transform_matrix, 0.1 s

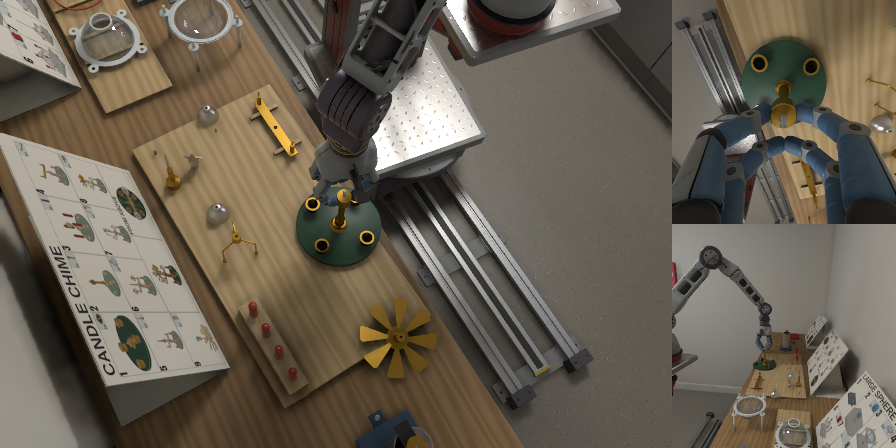R 503 -478 141, 1 0 -100, -10 -99 0, 20, tips 18 -18 147, 18 18 147, -18 6 142, -18 -5 142. Base. Camera 928 -747 1143, -34 22 -92, 39 92 7
matrix: 0.995 -0.103 0.010 0.503 -0.103 -0.995 0.002 -0.478 0.009 -0.003 -1.000 0.141; gripper: 0.020; thumb: 0.018 -0.018 0.147; index: 0.018 0.018 0.147; middle: -0.018 0.006 0.142; ring: -0.018 -0.005 0.142
base: 0.000 0.000 0.000

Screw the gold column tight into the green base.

matrix: 0.825 -0.565 0.010 0.506 -0.565 -0.825 0.006 -0.470 0.005 -0.010 -1.000 0.141; gripper: 0.004; thumb: 0.019 0.001 0.140; index: 0.018 -0.007 0.136; middle: -0.018 -0.004 0.137; ring: -0.018 0.005 0.137
